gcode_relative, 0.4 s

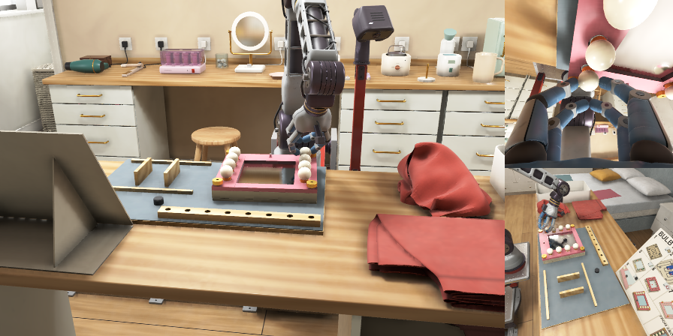R 561 32 892, -53 -19 -82, 34 -94 0, 28, tips 18 -22 147, 18 22 147, -18 7 142, -18 -8 142. Base. Camera 1786 86 1314, -92 -15 -37, -15 99 -2

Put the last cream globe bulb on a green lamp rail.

G91 G1 X6.3 Y-18.1 Z17.4 A0.0 B0.0 C0.0 S42.1
M100 (thumb) 0.6 -8.0 0.4
M100 (index) 0.0 8.1 0.6
M100 (middle) 0.0 17.3 3.6
M100 (ring) 0.0 -16.8 3.6
